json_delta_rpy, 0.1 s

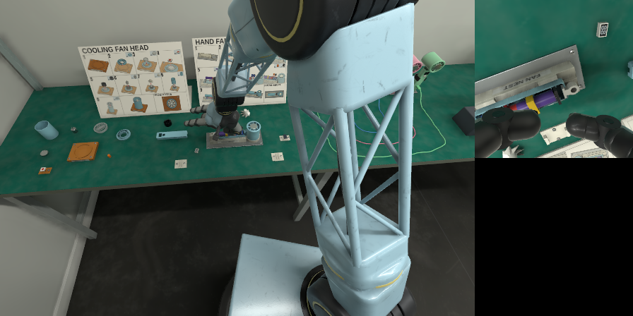R 582 391 103, 27 21 -94, 7 97 23, 23, tips 0 -24 158, 30 125 157, 0 21 160, -30 123 159. Camera 9 216 796, 54 10 -83, 18 -98 0

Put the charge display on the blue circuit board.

{"arm": {"position": {"x": -3.2, "y": 5.7, "z": 0.0}, "rotation": {"roll": -0.9, "pitch": -1.0, "yaw": 4.0}}}
